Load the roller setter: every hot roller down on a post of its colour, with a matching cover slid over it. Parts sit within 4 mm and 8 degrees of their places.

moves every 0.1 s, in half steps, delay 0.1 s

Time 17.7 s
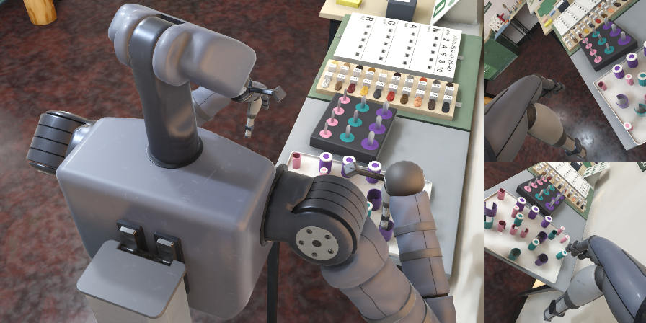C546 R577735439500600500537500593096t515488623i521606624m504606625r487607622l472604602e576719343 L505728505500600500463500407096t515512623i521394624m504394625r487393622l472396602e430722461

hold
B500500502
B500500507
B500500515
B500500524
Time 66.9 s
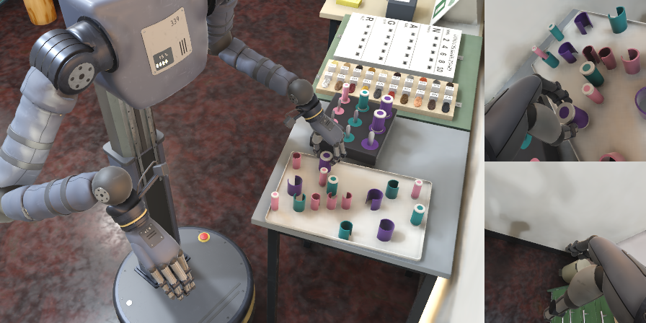C546 R458735399500600500574500433096t515488623i521606624m504606625r487607622l472604602e369719434 L557789530500600500415500552031t515477624i524430625m506431625r490460565l479461558e477728594

L533428516t501489498i499506499m500507498r500500497l500500498
L555432527r500500497l500500498
L574444535r500500497l500500498
L585452540
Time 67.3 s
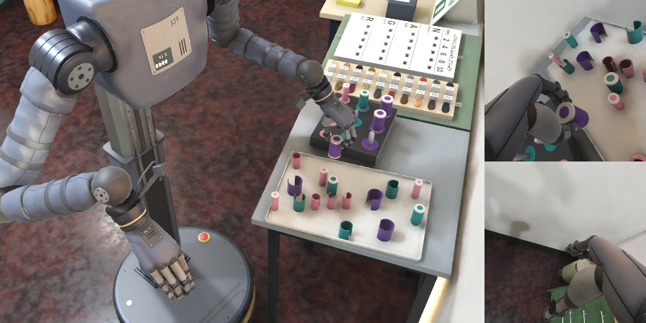C546 R458735399500600500574500433096t515488623i521606624m504606625r487607622l472604602e369719434 L567774535500600500415500552030t515477624i523431625m506432625r490460561l479460555e487724601

L587456542r500500497l501499498
L587458542
L583462539r500499498l500499498
L565480530
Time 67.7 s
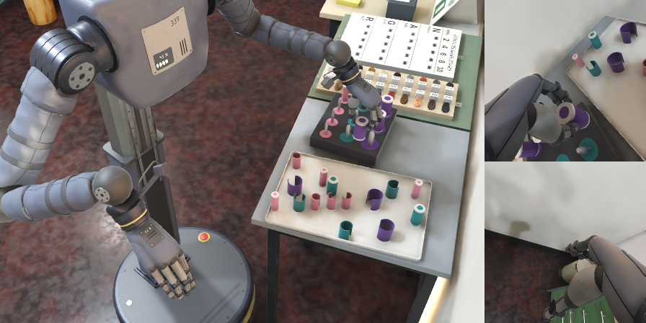C546 R458735399500600500574500433096t515488623i521606624m504606625r487607622l472604602e369719434 L584766543500600500415500552030t515477624i523431625m506432625r491460558l479459553e499720605

L544502521
L521508511r499499499l500499499
L506502505
hold
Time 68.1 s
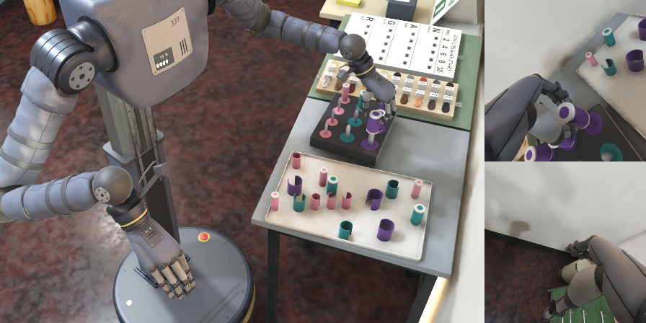C546 R458735399500600500574500433096t515488623i521606624m504606625r487607622l472604602e369719434 L592765547500600500415500552030t515477624i523431625m506432625r490458557l478458552e507717605

Lt500488498r500499499l500500499
L498502499
L500508500
L500514500498500499500
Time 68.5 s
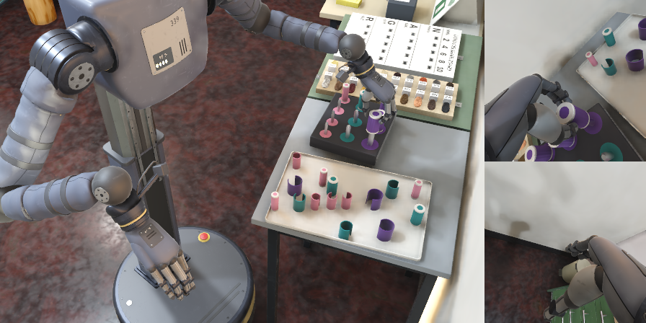C546 R458735399500600500574500433096t515488623i521606624m504606625r487607622l472604602e369719434 L592766547500600500415500552030t515477625i523431625m506432625r490458556l478458551e506717605

L499516502
L499518502
L500522500
L501528498
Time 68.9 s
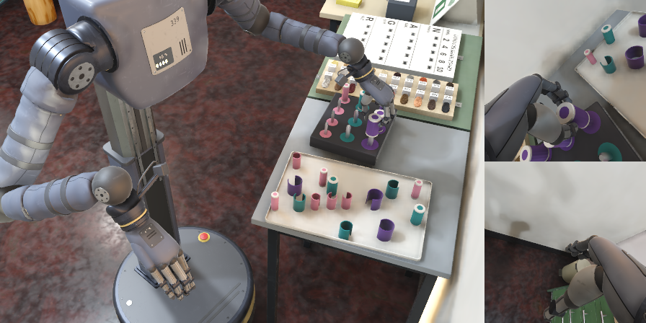C546 R458735399500600500574500433096t515488623i521606624m504606625r487607622l472604602e369719434 L592769547500600499415501552030t515477625i523431625m506432625r490458556l478458551e506718605

L500536500
L500540500
L500538500
L500530500
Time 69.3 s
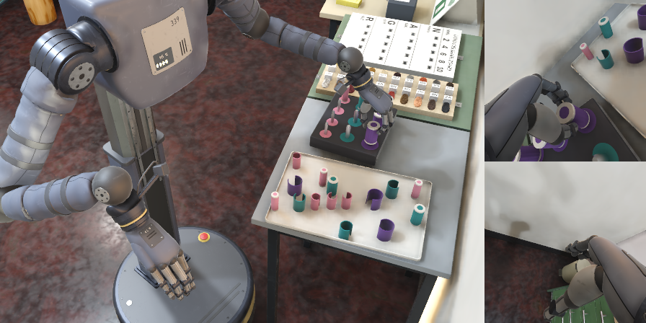C546 R458735399500600500574500433096t515488623i521606624m504606625r487607622l472604602e369719434 L592777547500600499415501552030t515477625i523431625m506432625r490458556l478458551e505720603

L498518499
hold
L499502502
hold
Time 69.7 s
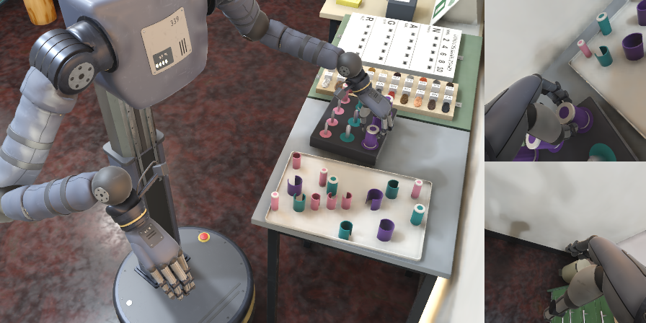C546 R458735399500600500574500433096t515488623i521606624m504606625r487607622l472604602e369719434 L592780547501600499415501552030t515477625i523431625m506432625r490458556l478458551e505721602

Lt500491498i500504499m500504499r500499500
L500500500500498500500t500497500i500501500m500501500r500499500
L500500500500496500500t500501500i500499500m500499500r500501500
Lt500502500i500498500m500498500r500501500
Lt500503500i500497500m500497500
L500496500t500504500i500496500m500496500
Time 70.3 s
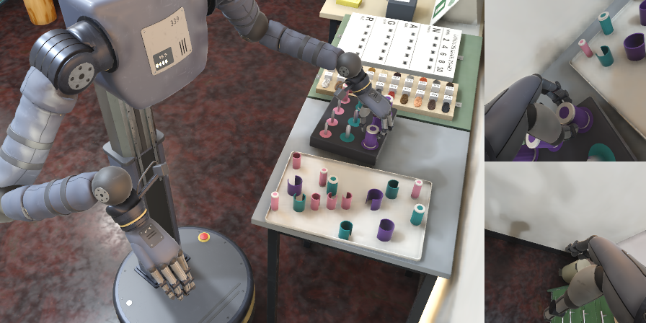C546 R458735399500600500574500433096t515488623i521606624m504606625r487607622l472604602e369719434 L592780547501600499414501551033t515479625i524430625m506430625r490458556l478458551e504721601

L500488500t500505500i500495500m500494500r500500503l500501504
L500474503t500503500r500501504l500501503
L501460498r500501507l501502506e502498504
L511444483500498500500i500499500l500501503e514500495
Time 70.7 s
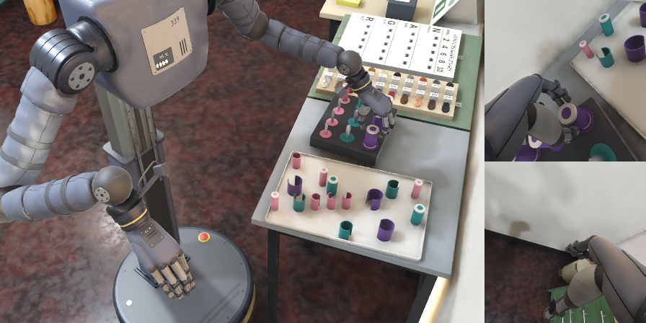C546 R458735399500600500574500433096t515488623i521606624m504606625r487607622l472604602e369719434 L592777547501600499414501551044t515483625i524424625m506424625r490458559l478459553e504721602

L521438463r500501504l500500503
L536464440500498500500r500500502l500500502
L547500423500498500500r500500502
L552524416502496501500
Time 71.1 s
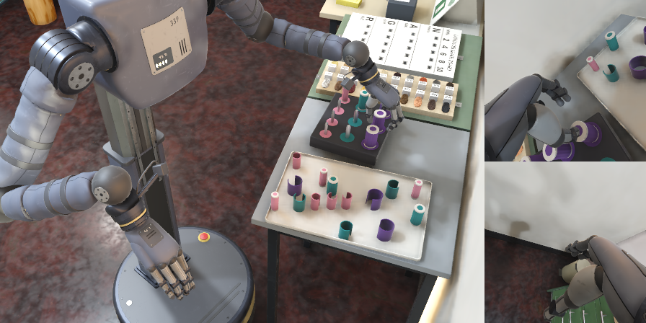C546 R458735399500600500574500433096t515488623i521606624m504606625r487607622l472604602e369719434 L598767537501600499413501550045t515484625i524424625m507424625r490460565l478460558e513723594

L549532417l501500501
L548536418500496500500
L547536420
L547536420500496500500
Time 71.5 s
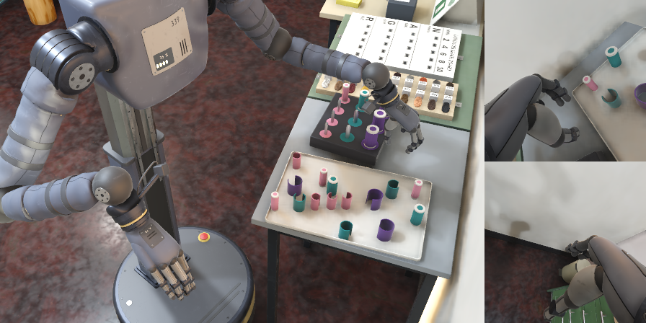C546 R458735399500600500574500433096t515488623i521606624m504606625r487607622l472604602e369719434 L607773522500600500412500548045t515484625i524424625m506424625r490459566l479461559e522726581

L547534423
L539528434500498497500
L527520452500498497500
L513512477
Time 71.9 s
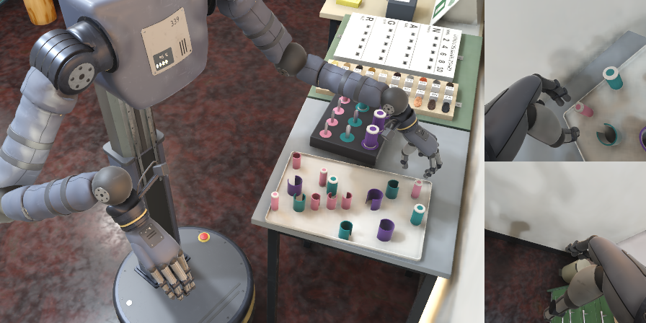C546 R458735399500600500574500433096t515488623i521606624m504606625r487607622l472604602e369719434 L618781504500600500411500546045t515484625i524424625m507424625r490459566l479460559e531725560

hold
L499500502
hold
L500504500t500495500i500504500m500505500
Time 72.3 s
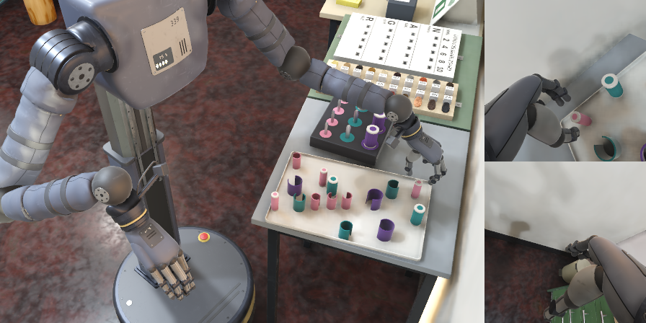C546 R458735399500600500574500433096t515488623i521606624m504606625r487607622l472604602e369719434 L619782502500600500411500545045t515484625i524424625m507424625r490459566l479460559e532725558

L500522500t500494500i500505500
L500540500t500494500i500505500m500505500
L500544500t500494500i500505500m500505500
L502534501t500495500i500505500m500505500
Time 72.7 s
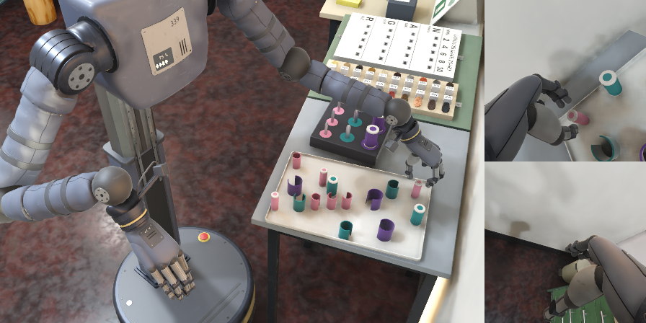C546 R458735399500600500574500433096t515488623i521606624m504606625r487607622l472604602e369719434 L619788502500600500411500545033t515478625i524429625m506429625r490459566l479460559e532725556

L502520501t500494500i500505500m500505500
Lt500494500i500505500m500506500
Lt500494500i500505500m500506500
Lt500494500i500505500m500506500
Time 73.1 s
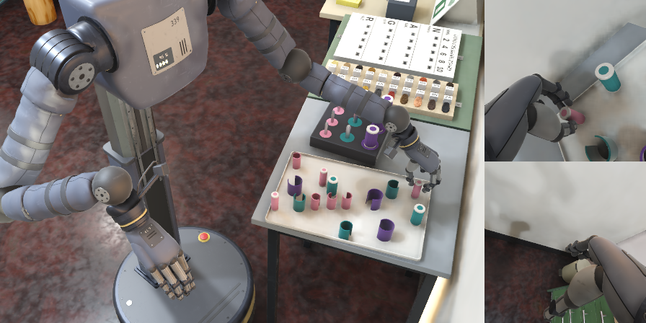C546 R458735399500600500574500433096t515488623i521606624m504606625r487607622l472604602e369719434 L619791502500600500411500545020t515470625i524435625m506436626r490459566l479460559e532725555

Lt500494500i500505500m500506500
Lt500497499i500501500m500502499
Lt501492497i499502499m500503498
L499498502t501488496i499503498m499504497r500500497l500500498
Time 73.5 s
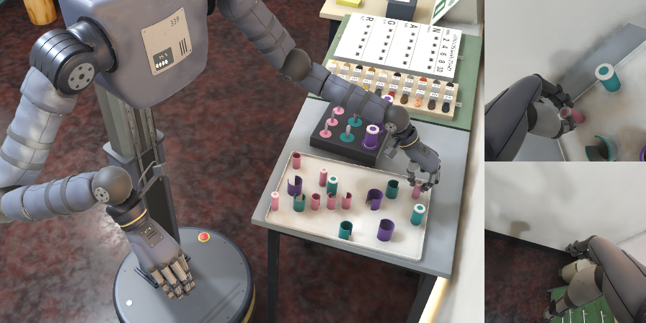C546 R458735399500600500574500433096t515488623i521606624m504606625r487607622l472604602e369719434 L619791502500600500411500545016t515469625i524438626m507439626r490459566l479460559e532725555

L499482502t501486496i499505498m499506497
L499460502t501488496i499506498r500500497l501500497
L498432506r500500497
L493414515l501500498
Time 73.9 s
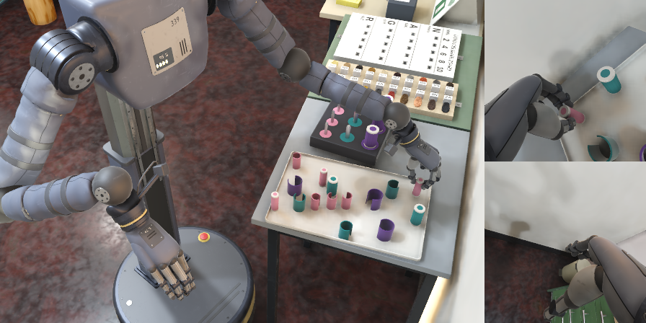C546 R458735399500600500574500433096t515488623i521606624m504606625r487607622l472604602e369719434 L619787503500600500411500545014t515467624i524438625m506439625r490460563l479460557e531725557

L482410534r500500497l500500498
L468420554
L458438574r500500497l500500498
L453456587
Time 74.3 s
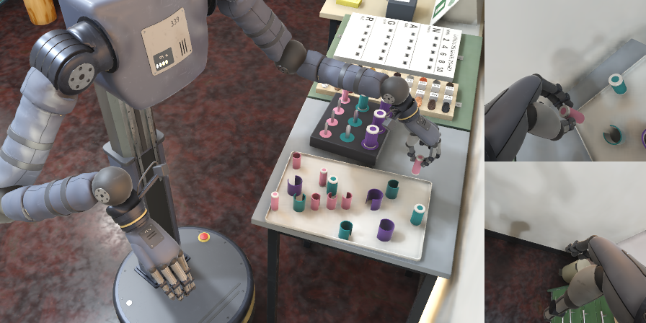C546 R458735399500600500574500433096t515488623i521606624m504606625r487607622l472604602e369719434 L615769509501600500411501545014t515467624i524438625m506439625r490460560l479460554e529725568

L449472595r499499498l500499498
L447484598
L445492597e438488581
L445492597t500489497r500499499l500499499
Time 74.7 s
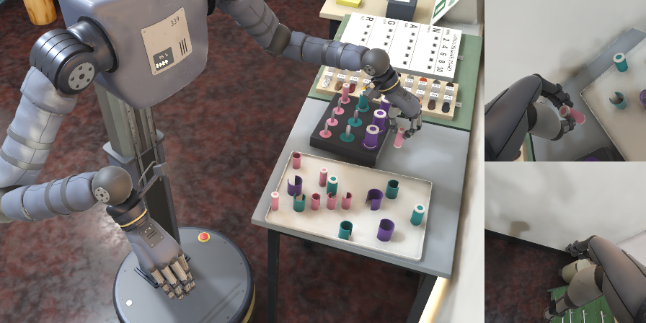C546 R458735399500600500574500433096t515488623i521606624m504606625r487607622l472604602e369719434 L603762532501600500411501545014t515467624i524438625m506439625r490459557l479459552e516723592

L447494595
L448494596
L447494598r500499499
L447494598
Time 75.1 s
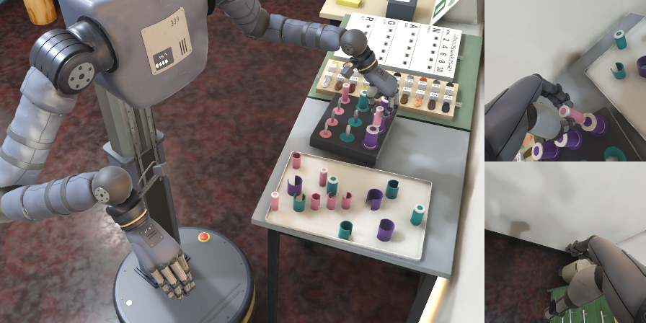C546 R458735399500600500574500433096t515488623i521606624m504606625r487607622l472604602e369719434 L593760550501600500411501545014t514467624i524438625m506439625r490458557l478459551e504719604

L447494595
L447496595
L447504595e424470530
L450512591
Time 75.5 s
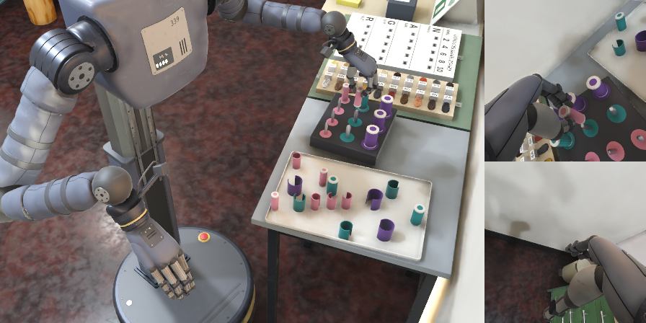C546 R458735399500600500574500433096t515488623i521606624m504606625r487607622l472604602e369719434 L581759571501600500411501545014t514467624i524438625m506439625r490458556l478458551e487712615

L463528567
L479536540
L491528518
hold
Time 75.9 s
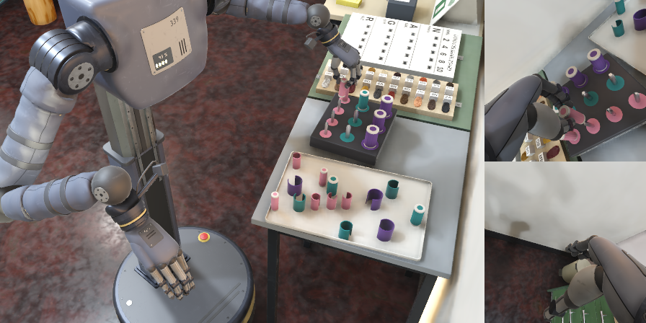C546 R458735399500600500574500433096t515488623i521606624m504606625r487607622l472604602e369719434 L573764586501600500411501545014t514467624i524438625m506439625r490458556l478458551e476708618

hold
hold
hold
hold
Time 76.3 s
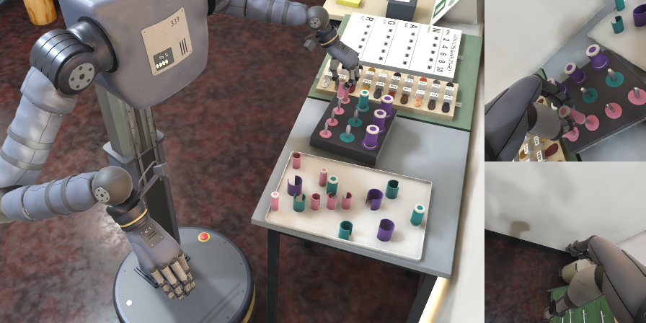C546 R458735399500600500574500433096t515488623i521606624m504606625r487607622l472604602e369719434 L573765586500600500411500545014t514467624i524438625m506439625r490458556l478458551e476708618

L500506500498498499500
L497512500497498498500
L497516500497500498500
L499518502
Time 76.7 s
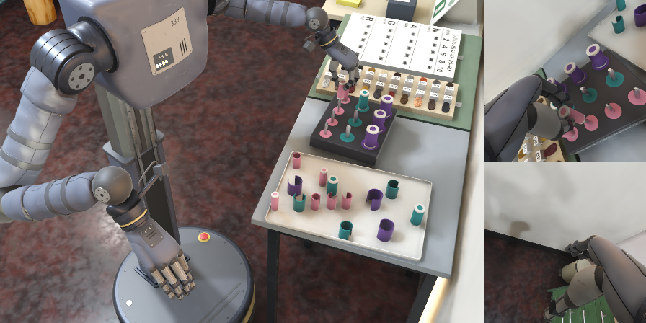C546 R458735399500600500574500433096t515488623i521606624m504606625r487607622l472604602e369719434 L573767586501600499410501545014t514467624i524438625m506439625r490458556l478458551e475709617

L499524502t502488497r500499500
L500530500
L500536500
L500540500
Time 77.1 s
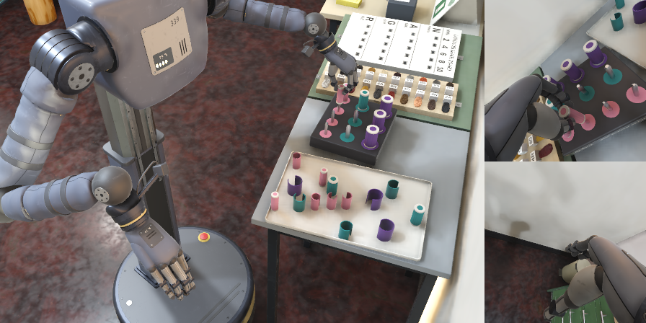C546 R458735399500600500574500433096t515488623i521606624m504606625r487607622l472604602e369719434 L573773587502600498411502545014t515467624i524438625m506439625r490457556l478458551e475711615

L500538500
L500530500
L500516500
L500506500
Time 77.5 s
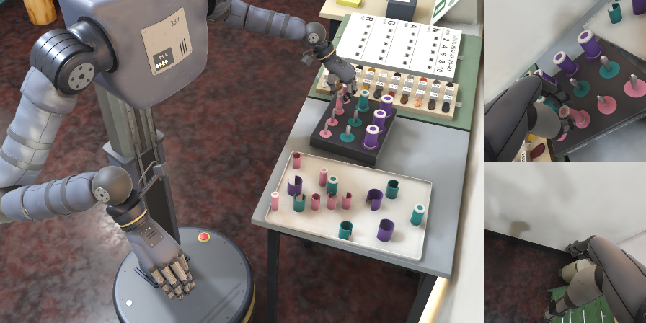C546 R458735399500600500574500433096t515488623i521606624m504606625r487607622l472604602e369719434 L573779587502600498411502545014t515467625i524438625m506439625r490457556l478458551e476712614

hold
hold
L500498500500498500500t501494498i499503499m500503499
L500498500500496500500t501500500i500501500m500501500
L500498500t500501500i500498500m500498500
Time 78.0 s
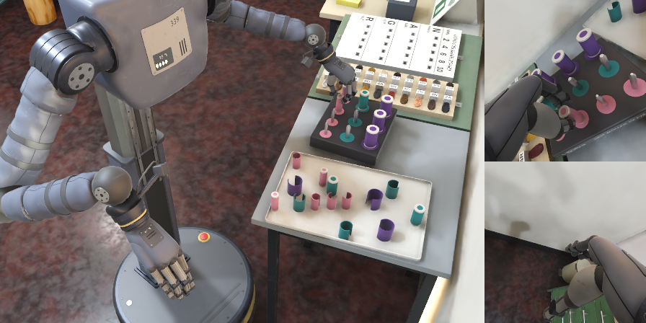C546 R458735399500600500574500433096t515488623i521606624m504606625r487607622l472604602e369719434 L573780587502600498410502544014t515467625i523438625m506439625r490457556l478458551e476713614

Lt500502500i500497500m500497500
L500496500t500503500i500496500m500496500
L500490500t500508500i500492500m500493500r500501502l500501501
L498474499t500515500i500485500m500485500r500500504l501503503
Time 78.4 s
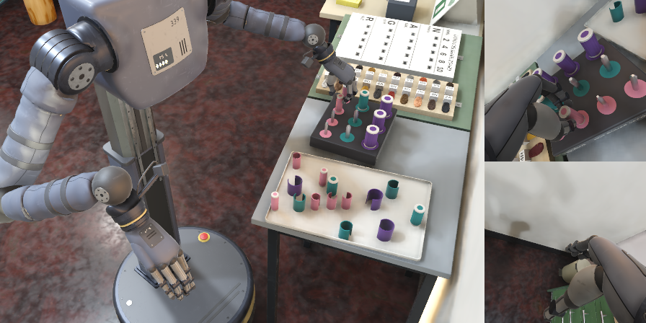C546 R458735399500600500574500433096t515488623i521606624m504606625r487607622l472604602e369719434 L573780586502600498410502543020t515470625i524435625m506436625r490457556l478458551e475713613

L497462490i500489500r500501504l500502505
L495456464r500503504l500501503
L489458436502498501500r500503504l500500502
L486474413i500499500r500502504l501500502
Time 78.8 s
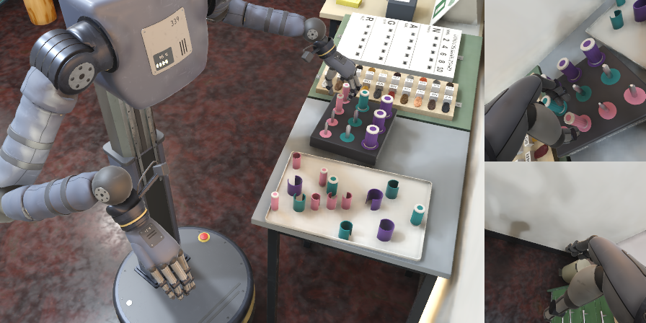C546 R458735399500600500574500433096t515488623i521606624m504606625r487607622l472604602e369719434 L572773583502600498410502543048t515484625i524422625m506421626r490459561l478461555e474712614

L485494402500498500500r500500502
L483508398499498502500r500500502l500500502
L484516399499498502500l500500502
L484520399502498501500r500499501e496552426
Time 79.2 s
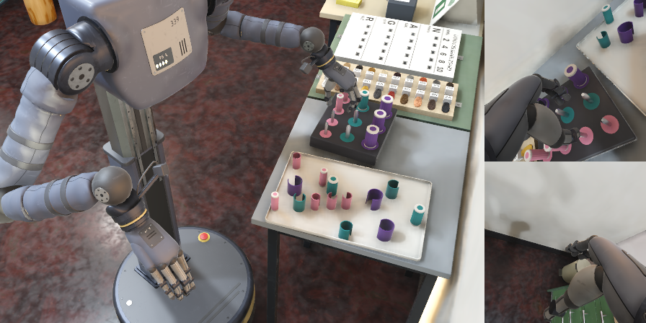C546 R458735399500600500574500433096t515488623i521606624m504606625r487607622l472604602e369719434 L569770563501600499409502542049t515485625i524421625m506421625r490460564l479461557e473720606

L483520401502498501500r500499501l500500501e494550422
L484520399500496500500e504536440
L484520399e513524457
L483522401500498500500e521520466
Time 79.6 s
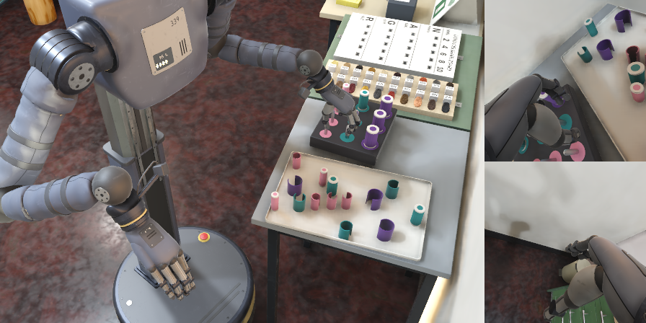C546 R458735399500600500574500433096t515488623i521606624m504606625r487607622l472604602e369719434 L565775539501600499408501539049t515485625i524421625m506421625r490460566l478461559e474731589

L483522401e528518466
L485522402502498501500e539516472
L485520405e538516467
L487516422500498500500e530514468
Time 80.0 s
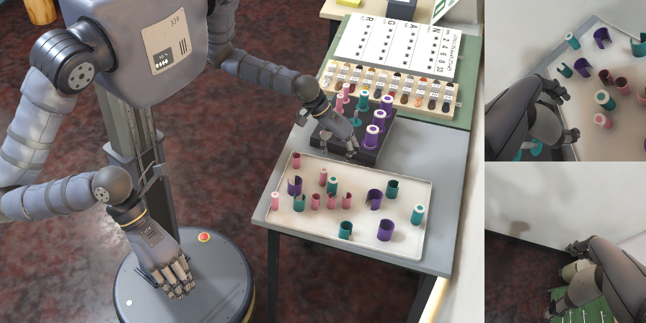C546 R458735399500600500574500433096t515488623i521606624m504606625r487607622l472604602e369719434 L561779520500600500408500538049t515485625i524421625m506421625r490460566l478461559e479734584

L490512441e526508477
L493506470e516504489
Le507500498
L499500502499500502500
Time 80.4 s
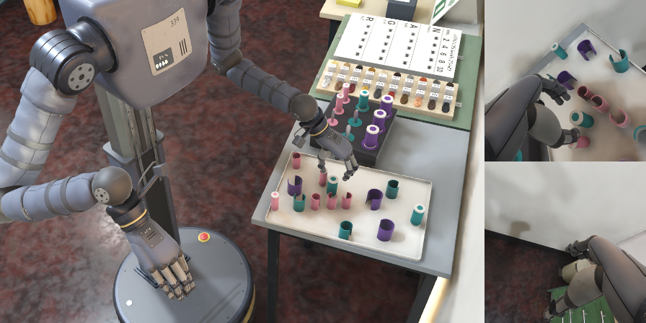C546 R458735399500600500574500433096t515488623i521606624m504606625r487607622l472604602e369719434 L559782507500600500407500537049t515485625i524421625m506421625r490460566l478461559e485736578

hold
hold
L500522500t500496500i500504500m500504500
L502542501t500495500i500505500m500505500
